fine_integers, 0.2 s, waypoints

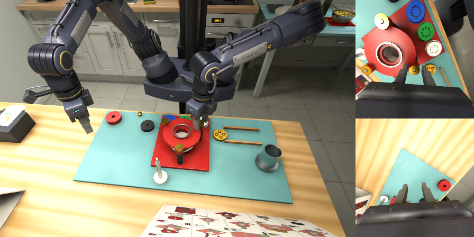R 548 -283 1042, 0 0 -100, -81 -58 0, 37. L 451 70 979, 0 0 -100, -81 58 0, 37. Base. Camera 912 59 1495, -67 -10 -73, -12 99 -3
54816,-28293,104182,27945,-14313,13,3707,45057,6981,97868,14352,-27917,-18,3704,0,0,0

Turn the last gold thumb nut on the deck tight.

54836,-28303,104191,27946,-14309,20,3707,45049,6954,97937,25582,-18219,-10,3704,-8,-8,1
